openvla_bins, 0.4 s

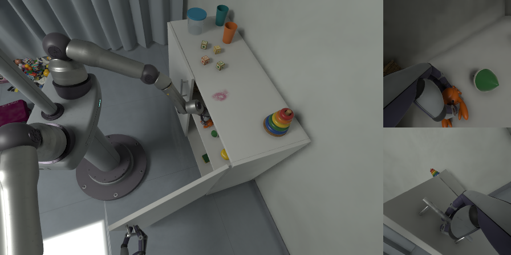R -234 416 760, -16 -78 60, 99 -9 14, 7, tips 17 40 137, 23 63 138, 5 63 138, -13 63 133. L 122 -39 1266, -1 51 86, -89 39 -24, 39, tips 16 -19 137, 25 -76 139, 5 -74 138, -13 -68 134. Camera 1551, 8 -47 -88

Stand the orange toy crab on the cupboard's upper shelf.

128 128 128 128 128 128 15 128 128 128 128 128 128 128 128 128 128 128 128 128 128 129 128 128 128 116 128 132 128 128 124 128 128 123 128 127 122 128
